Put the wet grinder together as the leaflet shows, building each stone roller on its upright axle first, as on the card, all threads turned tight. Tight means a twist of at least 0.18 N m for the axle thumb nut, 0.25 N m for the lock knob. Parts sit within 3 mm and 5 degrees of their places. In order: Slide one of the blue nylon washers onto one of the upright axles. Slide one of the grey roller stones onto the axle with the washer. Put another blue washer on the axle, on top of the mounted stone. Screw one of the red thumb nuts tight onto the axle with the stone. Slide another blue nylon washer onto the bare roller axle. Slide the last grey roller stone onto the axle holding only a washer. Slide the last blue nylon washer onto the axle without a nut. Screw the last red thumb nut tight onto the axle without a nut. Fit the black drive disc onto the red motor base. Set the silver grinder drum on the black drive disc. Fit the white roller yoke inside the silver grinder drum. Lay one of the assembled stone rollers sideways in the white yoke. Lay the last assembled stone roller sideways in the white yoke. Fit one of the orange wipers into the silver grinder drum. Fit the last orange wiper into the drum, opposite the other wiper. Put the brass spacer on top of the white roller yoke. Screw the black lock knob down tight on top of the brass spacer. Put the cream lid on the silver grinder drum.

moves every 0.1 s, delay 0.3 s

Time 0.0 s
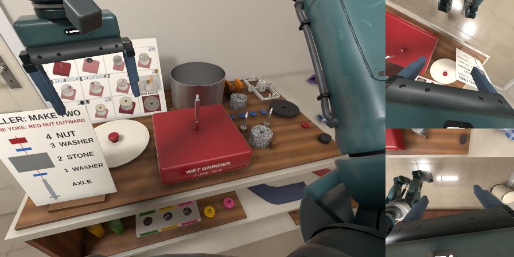C541 R612538326500600500588500547110e538497324 L460545318501600500411501454110e410500263

hold
B500498499
B500494495
B500489490
B500483485
B499478481
B499473478
B499469475
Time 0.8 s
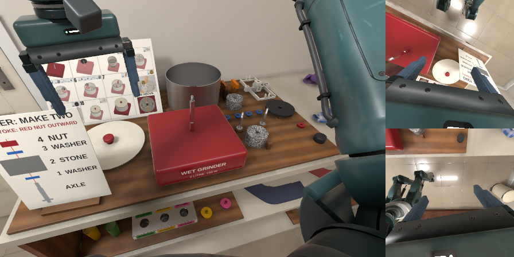C541 R612538326500600500589500547110e537497323 L460545318501600500411501454110e410500262

B499466472
B498464470
B498463469
B499463469
B499464469
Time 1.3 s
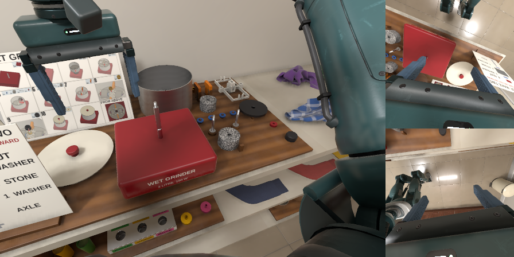C541 R612538326500600500588500547110e535497323 L460545318501600500411501454110e408500261

B499466471
B498468473
B499472476
B499476480
B500481484
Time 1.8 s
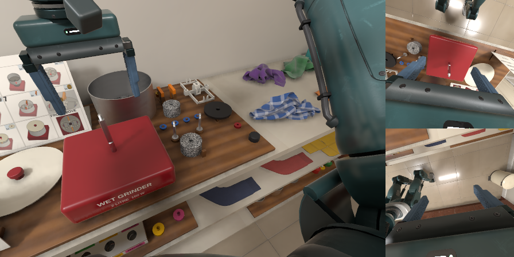C541 R612538326500600500588500547110e535497323 L460545318501600500411501454110e408500261

B500486488
B500492493
hold
B502496496
B505490491
